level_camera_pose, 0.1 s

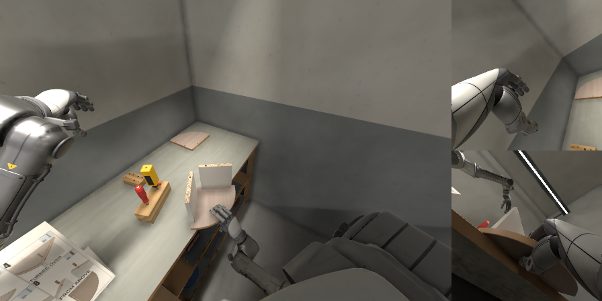R -56 704 383, -76 0 65, 0 -100 -1, 11, tips 16 35 134, 26 63 136, 6 63 135, -11 63 132. L -435 236 431, -22 83 51, 15 54 -83, 70, tips 12 -8 133, 25 -94 135, 7 -94 135, -11 -95 132. Base. Head -30 40. Camera 714, 0 64 77, 100 0 0
R486676346424500565500400499011t500500500i500500500m500500500r500500500 L391559358478583551515554417070t500500500i500500500m500500500r500500500 B500500500 E500500

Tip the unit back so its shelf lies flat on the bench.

R486676346424500565500400499001t503547473i494472486m500488495r500491496 L391559358478583551515554417071
